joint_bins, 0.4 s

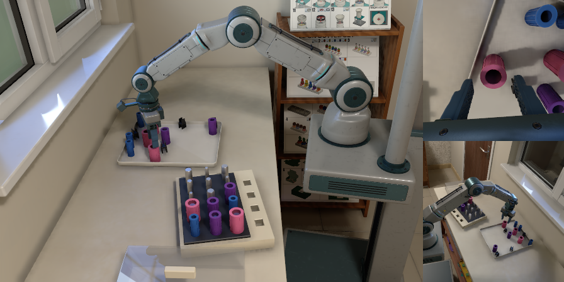R joints -12 52 -5 72 5 56 -28, 686 108 91, 0 0 -100, 57 -82 0, 52. Torso joints 505. Base. Camera 152 1232 841, 24 -81 -53, -97 -25 -5

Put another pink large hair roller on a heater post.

126 138 125 129 133 117 125 121 128 128 128 128
